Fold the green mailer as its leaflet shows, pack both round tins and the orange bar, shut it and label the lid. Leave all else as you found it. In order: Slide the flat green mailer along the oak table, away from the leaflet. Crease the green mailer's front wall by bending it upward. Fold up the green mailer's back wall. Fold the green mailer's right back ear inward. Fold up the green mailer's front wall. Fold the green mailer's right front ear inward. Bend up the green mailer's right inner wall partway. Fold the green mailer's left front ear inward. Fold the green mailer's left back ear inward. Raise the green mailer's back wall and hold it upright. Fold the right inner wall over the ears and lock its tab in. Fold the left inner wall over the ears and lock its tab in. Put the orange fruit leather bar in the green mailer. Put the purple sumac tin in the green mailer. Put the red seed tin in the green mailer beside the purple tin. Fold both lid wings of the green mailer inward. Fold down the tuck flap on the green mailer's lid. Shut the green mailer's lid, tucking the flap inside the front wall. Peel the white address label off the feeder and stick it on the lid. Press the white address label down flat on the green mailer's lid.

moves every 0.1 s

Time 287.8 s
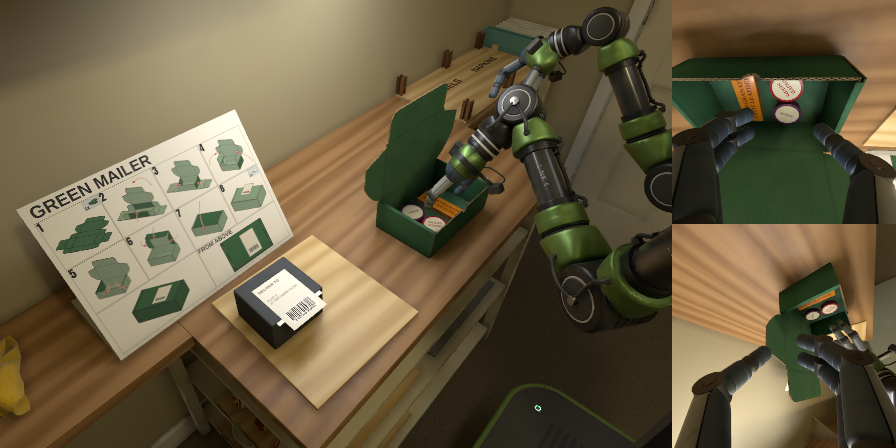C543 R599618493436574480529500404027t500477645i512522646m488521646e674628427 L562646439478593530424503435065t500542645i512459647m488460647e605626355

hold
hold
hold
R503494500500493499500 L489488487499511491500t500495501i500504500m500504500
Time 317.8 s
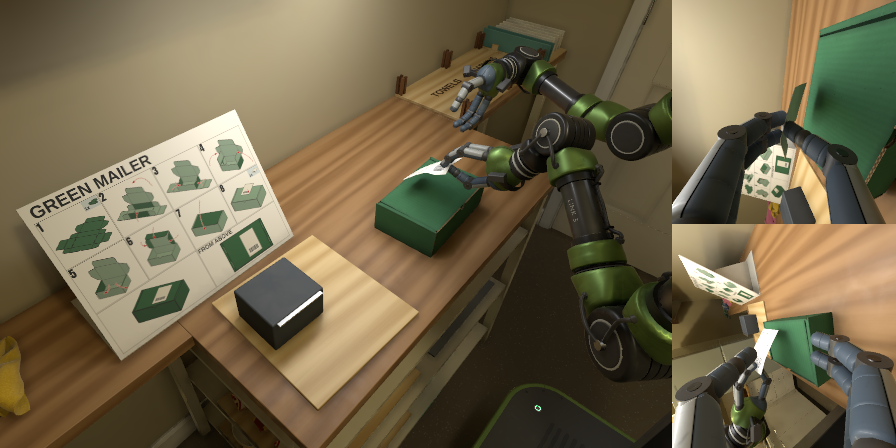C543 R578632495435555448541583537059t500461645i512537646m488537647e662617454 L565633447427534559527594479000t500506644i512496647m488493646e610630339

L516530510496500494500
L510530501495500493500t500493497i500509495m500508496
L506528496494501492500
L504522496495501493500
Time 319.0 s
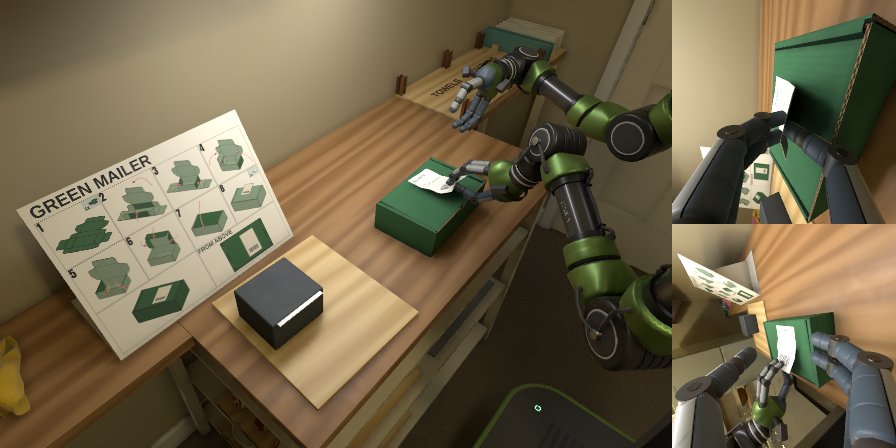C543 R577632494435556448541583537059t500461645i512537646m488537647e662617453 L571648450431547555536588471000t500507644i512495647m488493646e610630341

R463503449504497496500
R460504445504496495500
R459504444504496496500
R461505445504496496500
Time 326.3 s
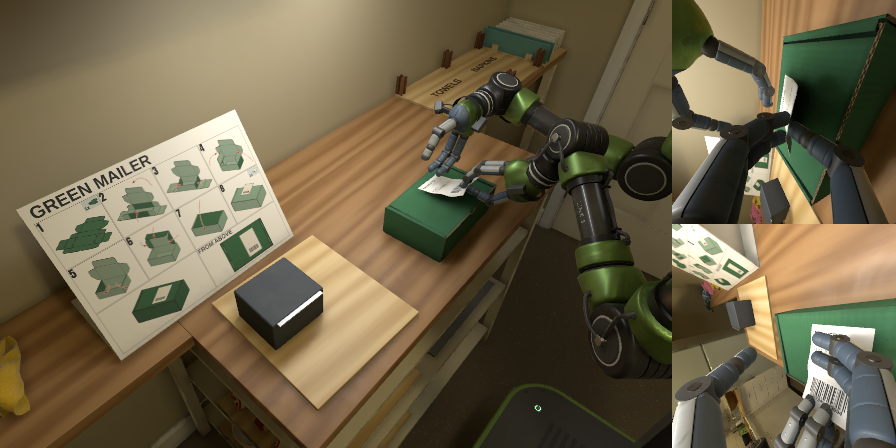C543 R557638456442564449546577545060t500461645i512539647m488538646e660625433 L576644445429547552538588472000t500512644i512499646m488497645e611630339

hold
R501501499 L500498499
R501503499 L502504498
R501506499 L504508496
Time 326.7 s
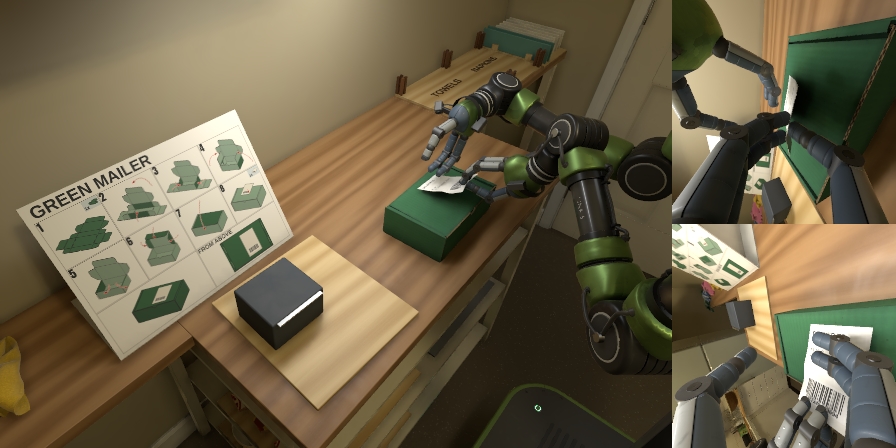C543 R557638456442564449546577545060t500461645i512539647m488538646e660625433 L576642445429547552538588472000t500512644i512499646m488497645e611630340

R500507499 L505511496
R500508499 L505511496
R500508499 L504511496
R501507499 L503510496
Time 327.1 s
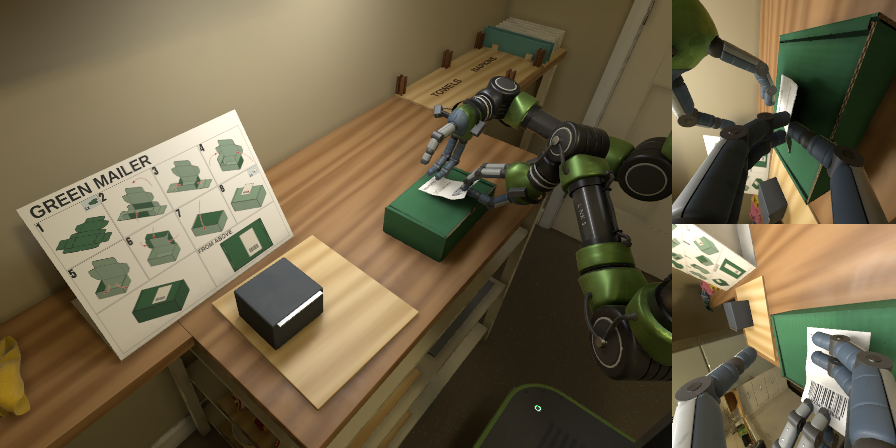C543 R557641456442564449546577545060t500461645i512539647m488538646e660625433 L577646444429547552538588472000t500512644i512499646m488497645e611630338

R501505498 L503507497
L502504498
hold
hold
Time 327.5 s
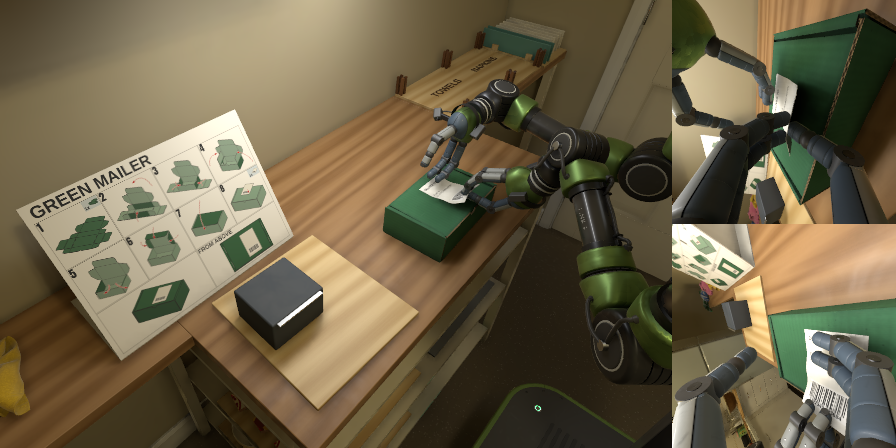C543 R557642455442564449546577545060t500461645i512539647m488538646e661625432 L577648443429547552538588472000t500512644i512499646m488498645e611630337

hold
R502506498
R503512497
R503516497
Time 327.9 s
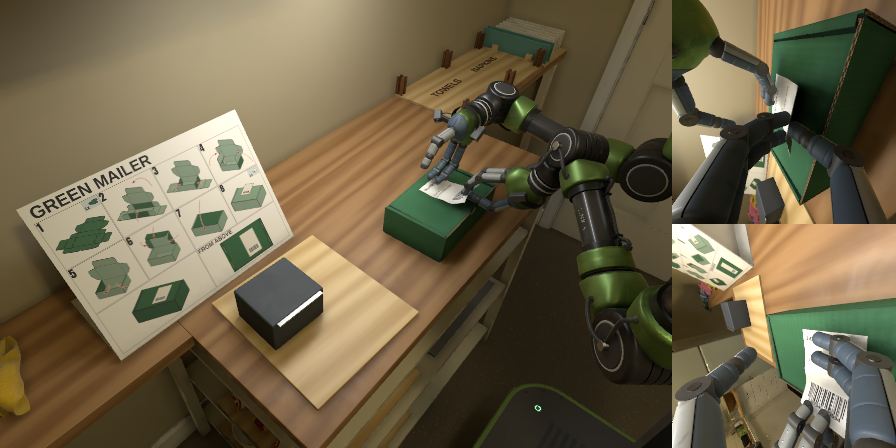C543 R558644455442564449546577545060t500461645i512539647m488538646e661625432 L577648443429547552538588472000t500512644i512499646m488498645e611630337

R502516498
R501513499
R501511499i500501500
Ri500504500m500504501
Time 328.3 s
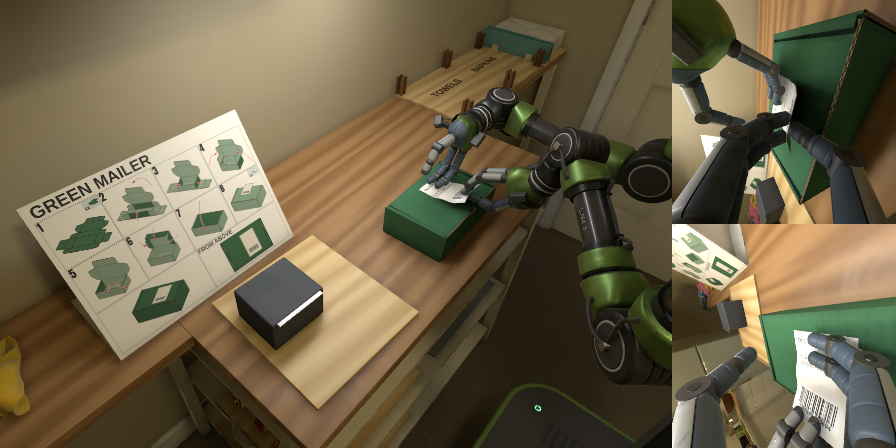C543 R558647455442564450546577545055t500461645i512534646m488534646e661625432 L578648443429547552538588472000t500512644i512499646m488498645e611630337

Ri500506500
Ri500508500m500508501
Ri500509500m500509501
Ri500511500m500510501
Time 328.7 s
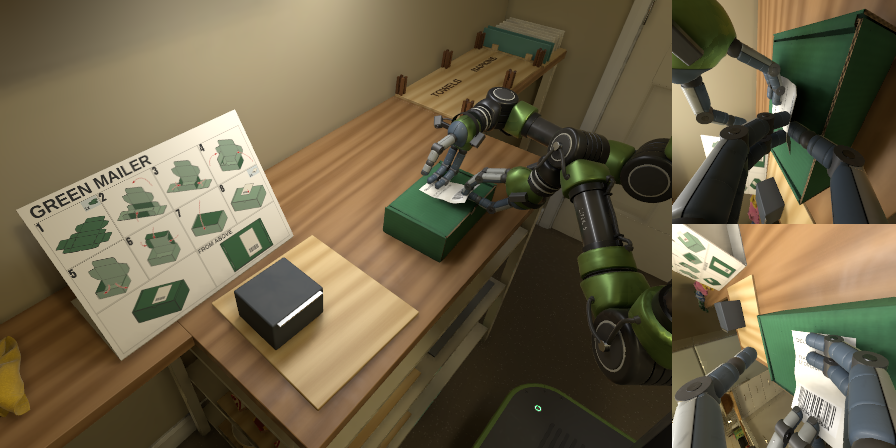C543 R558647455442565450546576545054t500461645i512532646m488532646e661625432 L578648443429547552538588472000t500512644i512499646m488498645e611630337

Ri500512501m500511501
Ri500513501m500513501
Ri500514501m500513501
Ri500514500m500514501 L500499500t500497499i500502499m500502499
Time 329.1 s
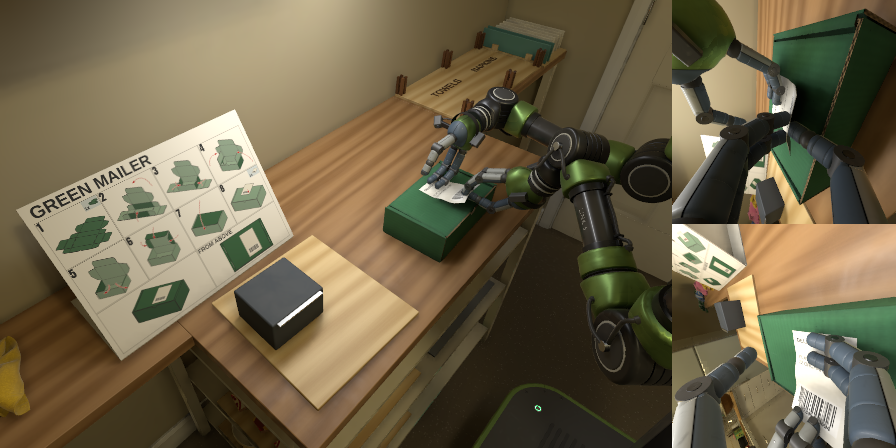C543 R558647455442565450546576546054t500461645i512533646m488533646e661625432 L578648443429547552538588472000t500512644i512499646m488498645e611630337

Ri500515500m500515501 L499497500t500499500i500501500m500501500
Ri500516500m500516501 L498496500t500502500i500498500m500498500
Ri500517500m500516501 L498496501t500503500i500497500m500497500
Ri500517500m500517501 L498496501t500504500i500496500m500496500
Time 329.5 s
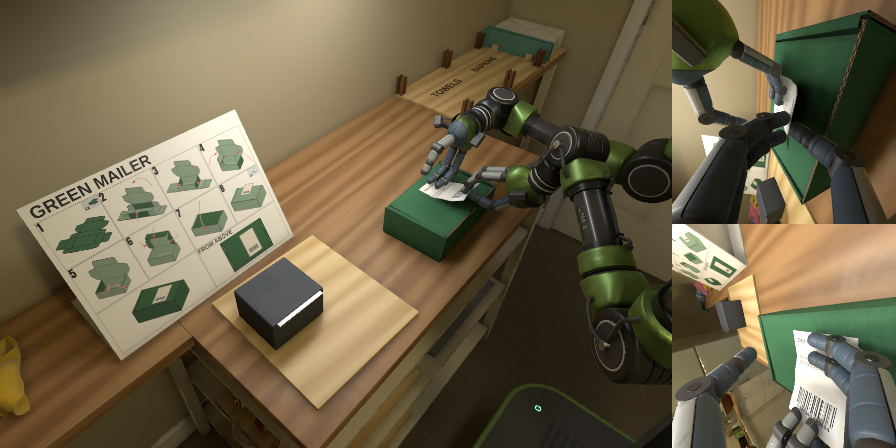C543 R558647455442565450546576545055t500461645i512534646m488534646e661625432 L577647444429547552538588472000t500513644i512497646m488496645e611630337

Ri500518501m500518501 Lt500509500i500487500m500487500
Ri500518501 Lt500513501i500485501m500486501
Ri500519501m500519501 L500499499t500513501i500487501
Rm500519501 L501500499t500511501i500492501m500493501
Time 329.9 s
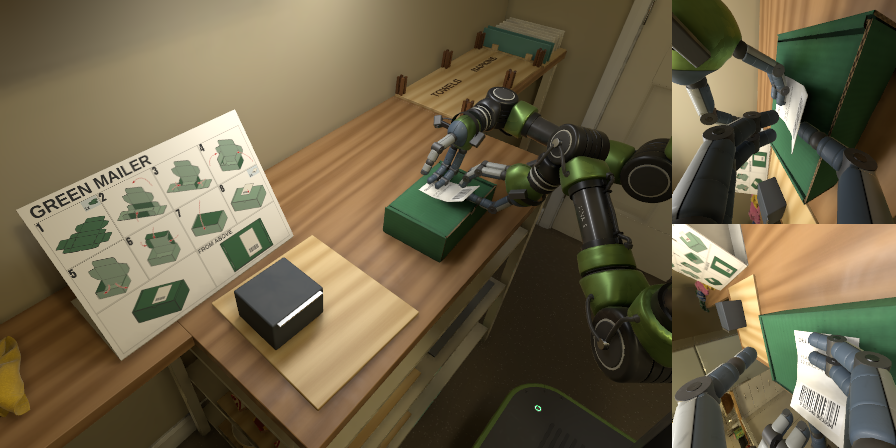C543 R558647455442564450546576545056t500461645i512535646m488534646e661625432 L577646444429547552538588472020t500523645i512486646m488485646e611630338

Ri500520500m500520501 L502500498
L503500498
Ri500521500m500521501 L504501497
L506501495t500499500
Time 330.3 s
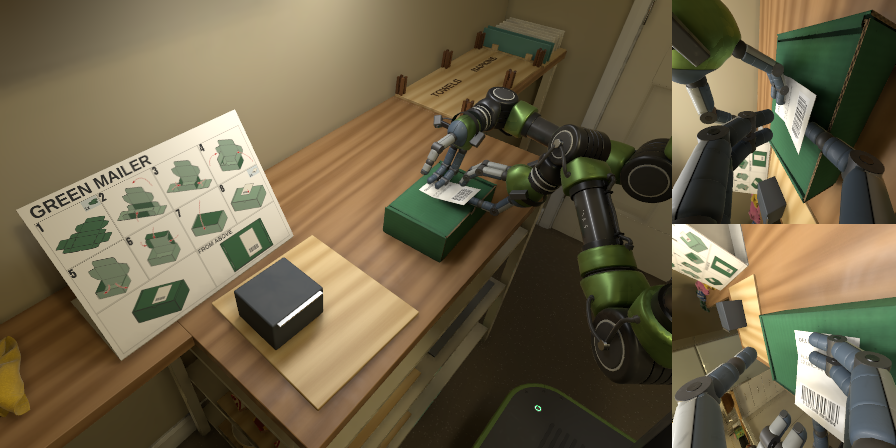C543 R558646455442564450546577545057t500461645i512535646m488535646e661625432 L577646443429547552538588472034t500531646i512481647m488481646e611630337

Ri500522500 L508501494t500498500
Rm500522500 L508500494t500497500
Ri500523500m500523500 Lt500497500
Lt500497499
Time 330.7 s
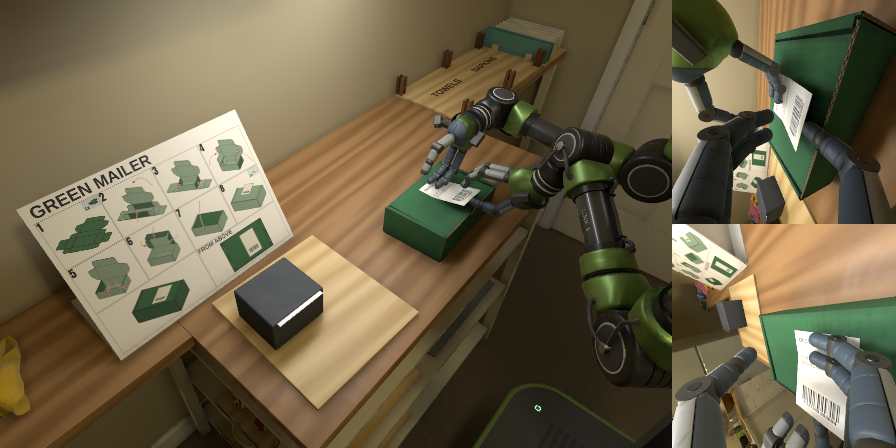C543 R558646455442564450546577545057t500461645i512535646m488535646e661625432 L578647442428546552537589473031t500529647i512481647m488481646e611630336

Ri500524500m500524500 Lt500497499
L501500499t500496499
Lt500495500
Ri500523499m500523500 Lt500495500
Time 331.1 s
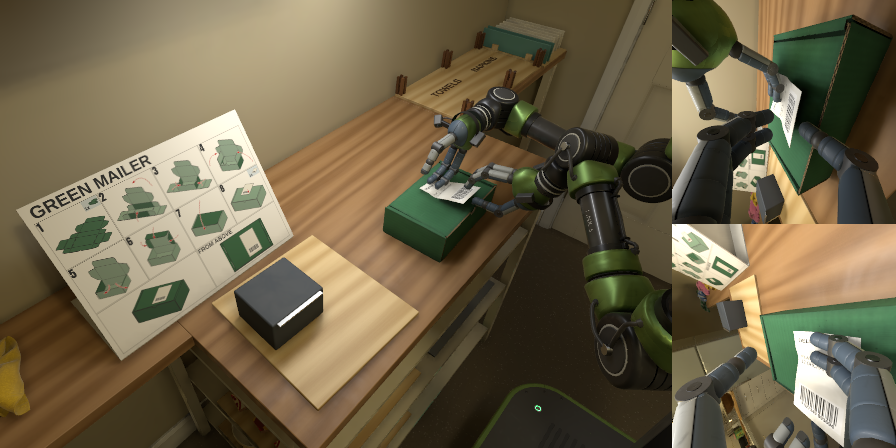C543 R558646455442564450545577545058t500461645i512537647m488536647e661625432 L580647441429547552538588472028t500525645i512481647m488481646e611630335

hold
Ri500524499m500524499
L499501501
hold
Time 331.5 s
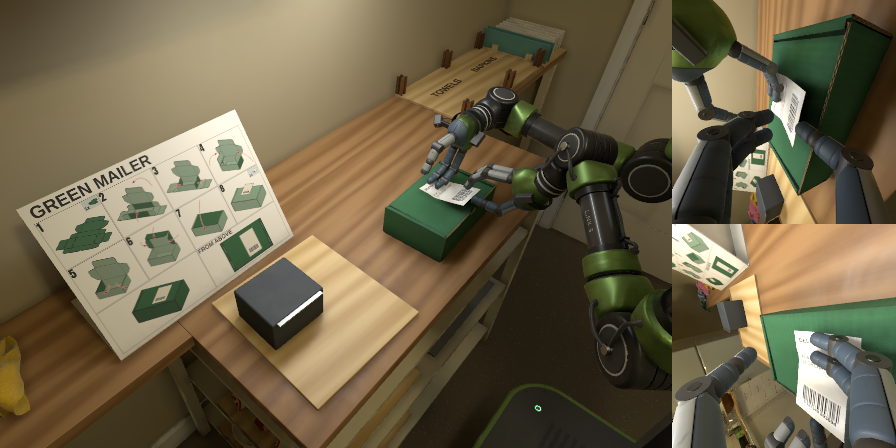C543 R558646455442564450545577545058t500461645i512537647m488537647e661625432 L580647441429547552538588472023t500521645i512481647m488481646e611630335

hold
Rm500524499
Ri500524499
hold
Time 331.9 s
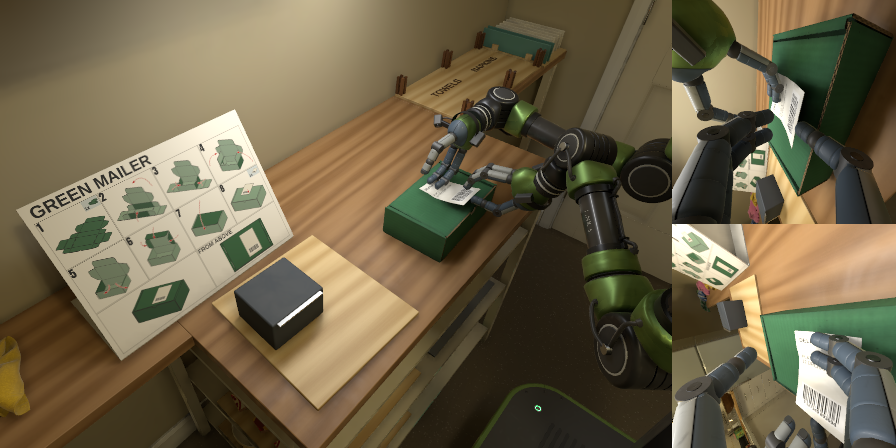C543 R558646455442564450545577545059t500461645i512537647m488537647e661625432 L579647442429547552538588472023t500521645i512481647m488481646e611630335

L500499501
Rm500525499 L501497499
L504494497
L511493491
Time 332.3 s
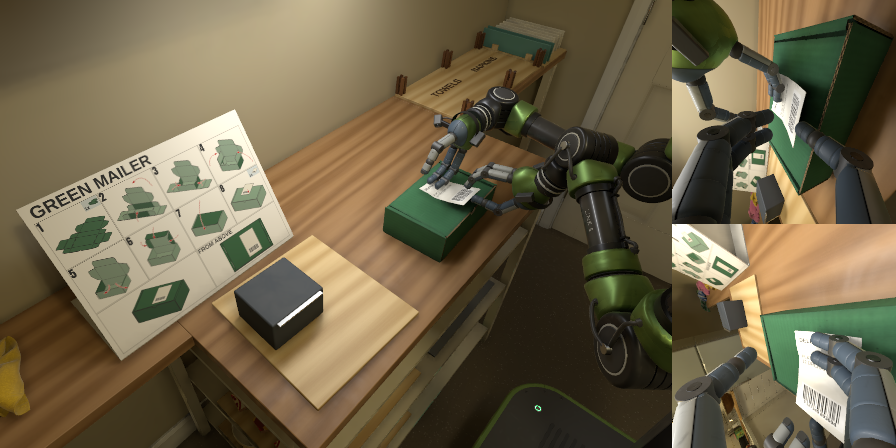C543 R558646455442564450545577545059t500461645i512537647m488537647e661625432 L580646441429547552538588472023t500521645i512481647m488481646e611630335

Ri500525498 L516494487
L515497488
hold
hold
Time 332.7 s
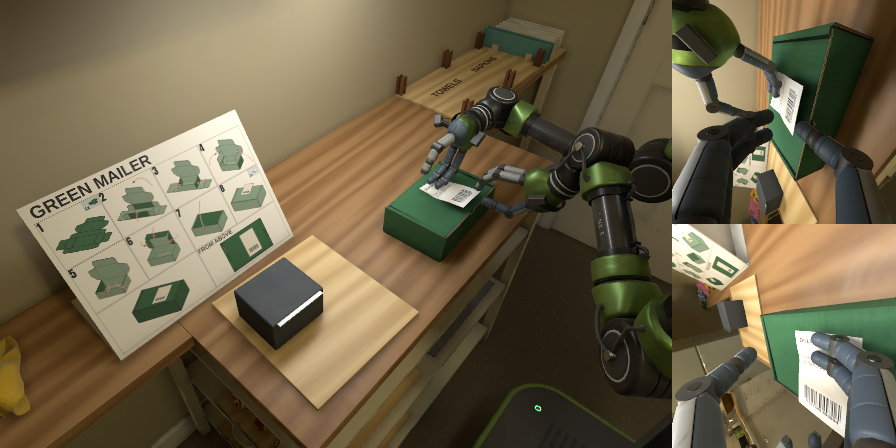C543 R558646455442564450545577545059t500461645i512538647m488538647e661625432 L584645438429547552538588472023t500521645i512481647m488481646e611631332

hold
hold
L486488490501502501500t500504500i500496500m500496500
L471476480502504502500t500512500i500487500m500487500
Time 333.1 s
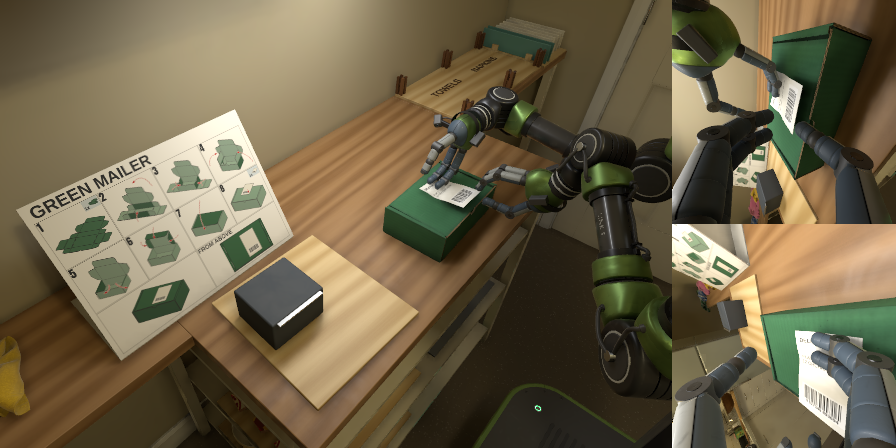C543 R558646455442564450545577545059t500461645i512538647m488538647e661625432 L584644437429547552538588472025t500522646i512480647m488480646e611631332

L457472475502505502500t500520500i500479500m500479500
L450477479502505502500t500525500i500474500m500474500
L446490489t500524500i500476500m500476500
Ri500524499 L447502499
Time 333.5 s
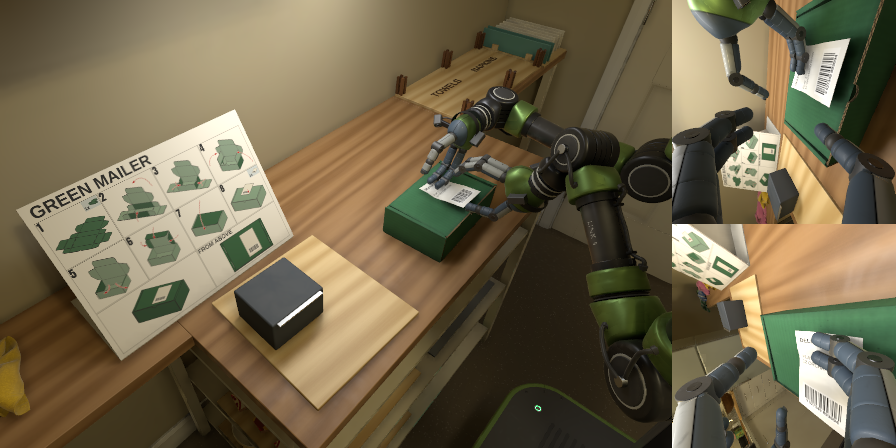C543 R558646455442564450545577545060t500461645i512538646m488538647e661625432 L571637431431545557535590472068t500543646i512458647m488458647e611631326

L459513503i500491499
L474520503
R503510497 L488521502
R507510495498501501500 L496518501m500499500
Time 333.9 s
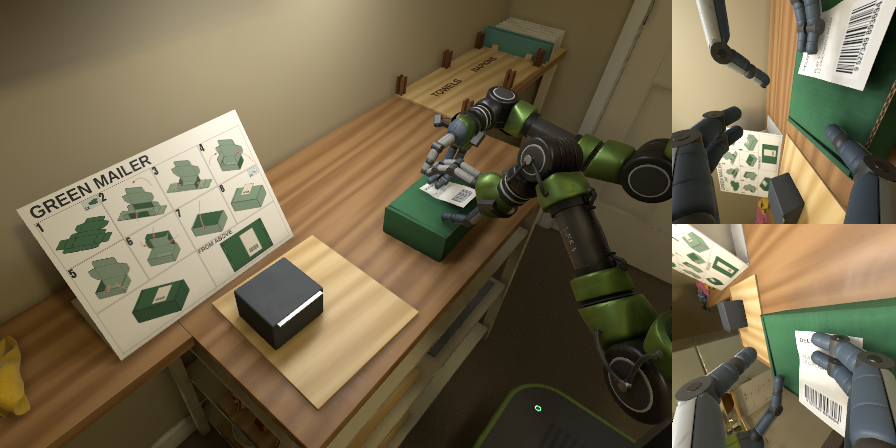C543 R558646455442564450545577545060t500461645i512538647m488538647e661625432 L558641431431544558534590472091t500555646i512446647m488447647e611631326

R512509492497502502500i500523499m500524498 L499512501
R517510488495503503500
R519510486495504503500 Lt500507499
R519511485494504504500i500521499m500522499 Lt500509499
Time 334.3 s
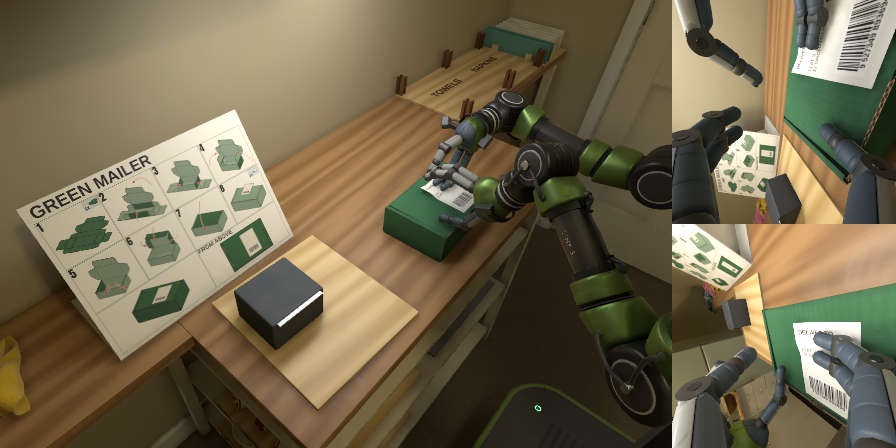C543 R561645453438561451544579543062t500461645i512540647m488540646e665627428 L558643431431544557534590472085t500548646i512446646m488446647e611631325

R520511485494504504500i500520499 Lt500511499
R520511484494504504500i500519499m500521499 Lt500512499
R520511484494504503500 Lt500514499
R520511484494504503500i500518499m500520499 Lt500515498
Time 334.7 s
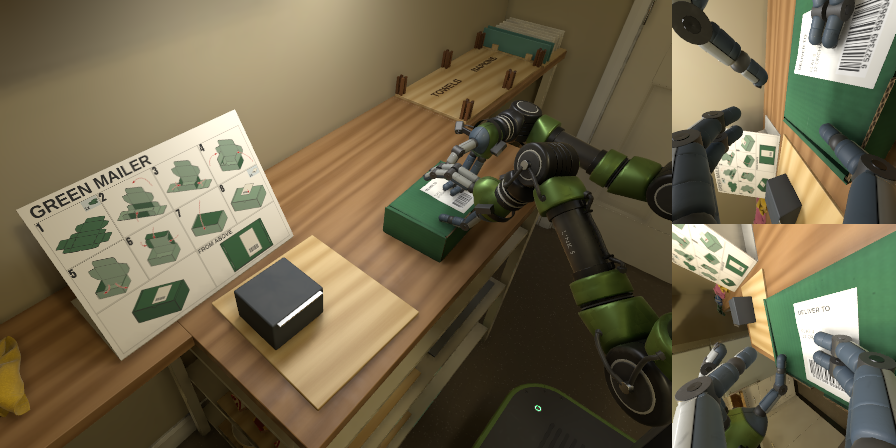C543 R566645450433556451541582539062t500461645i512540647m488540647e672629422 L558643431431544557534590472086t500549646i512446646m488446647e611631326

R520512484494504503500 Lt500516498
R519512485494503503500i500517499m500519499 Lt500517498
R515512487494503503500i500516499m500518499 L500505500t500518498
R511511490i500515499 Lt500518497
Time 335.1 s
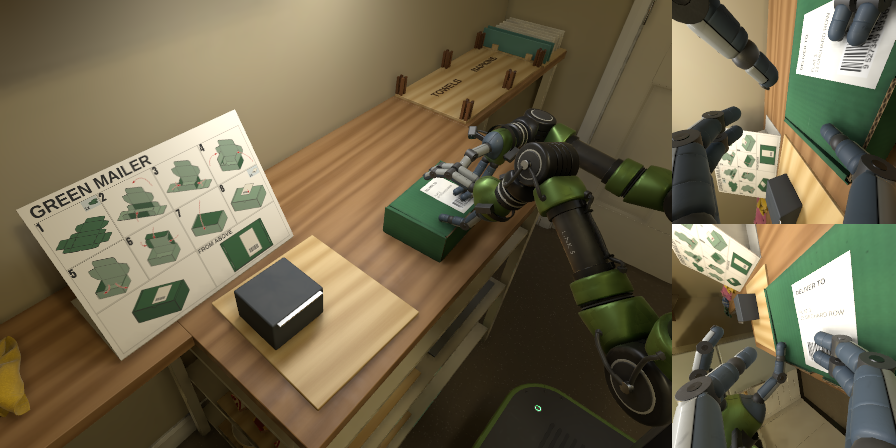C543 R572645446429552452539585535062t500461645i512541647m488540647e678630417 L558643431431544558534590472087t500550646i512446646m488446647e611631326

R507509493i500514499m500517499 Lt500519497
R505504495i500513499m500516499 Lt500520496
R505493497 Lt500521496
R505481500i500511499m500514499
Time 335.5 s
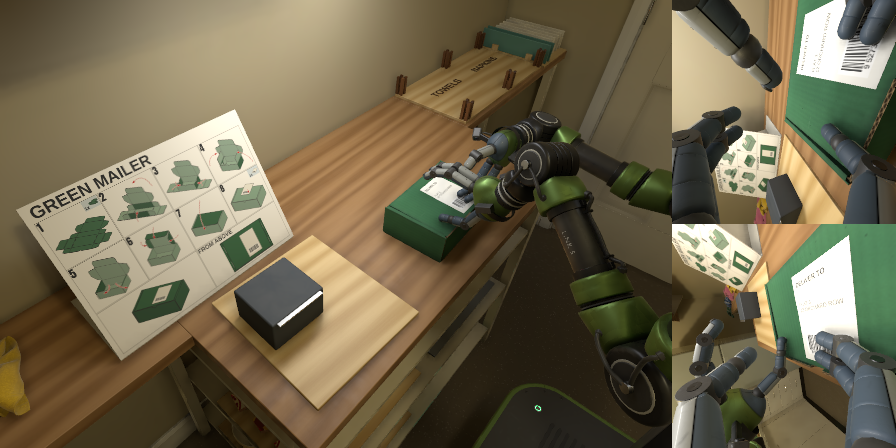C543 R574645444429551452539586533065t500461645i512544647m488543648e680630415 L558643431431544558534590473088t500551646i512446646m488446647e611631326

R503480501i500508500m500511499 Lt500522496
Ri500497500m500502499 Lt500523495
Ri500489500m500488500 Lt500524495
R500498500i500487500m500485500 Lt500524494
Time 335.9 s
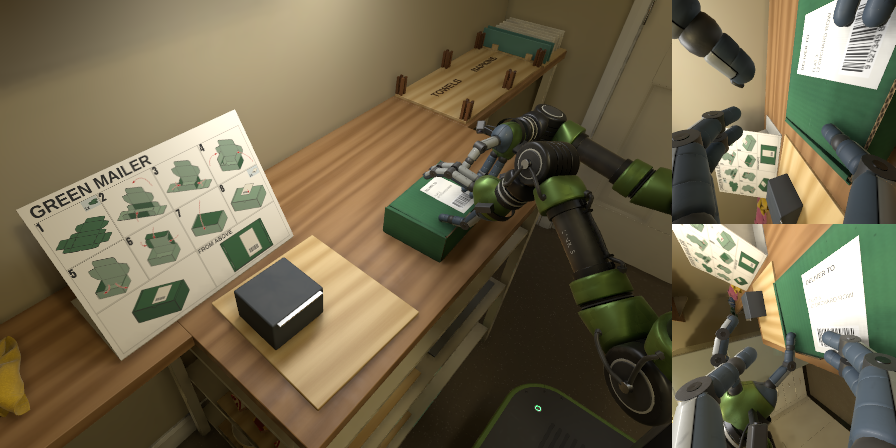C543 R575640444428550451539587531071t500461645i512547647m488551647e680631414 L558643431431544558534590472089t500552646i512446646m488446647e611631326

Lt500525494
Ri500495500m500493500 Lt500525494
Lt500525494
Lt500526494
R500501501
Lt500527493
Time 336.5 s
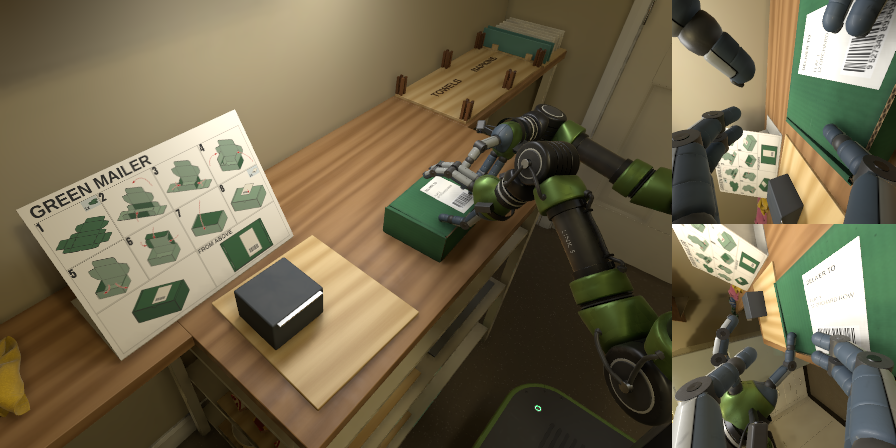C543 R575640445428549451539587531060t500461645i512538647m488538647e680630414 L558642431431543558534590473090t500553646i512446646m488446647e611631326

hold
Lt500527493
Lt500528493
hold
Lt500528493
R491503503501498498500 Lt500529492
R475507509504496495500
R464512513505494493500 Lt500529492
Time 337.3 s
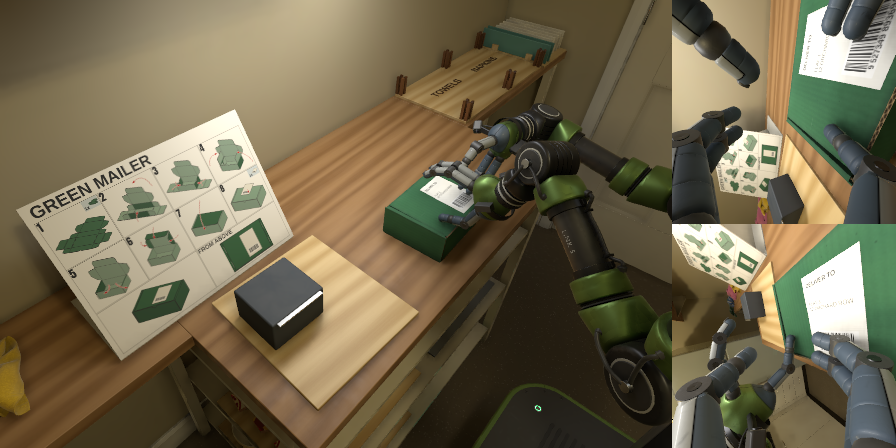C543 R572641446430551450540586532060t500461645i512538647m488538647e678630417 L558642432431543558533590473091t500554646i512446646m488446647e611631326

R463517514506494493500
R470519511505495494500 Lt500530492
R480518509504496496500
R487513507503498497500 Lt500530491
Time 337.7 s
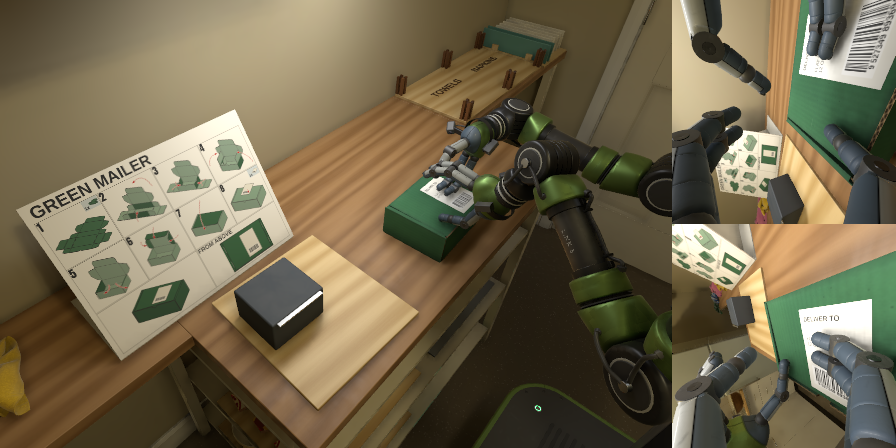C543 R562646450437558449543581539058t500461645i512536647m488536647e667628426 L558642432431543558534590473091t500554646i512446646m488446647e611631326

R489509507502498497500 Lt500530491
R488508507502498498500i500504500m500504500
R487507509502498498500i500506500m500506500
R487506509i500508500m500508500 Lt500530491
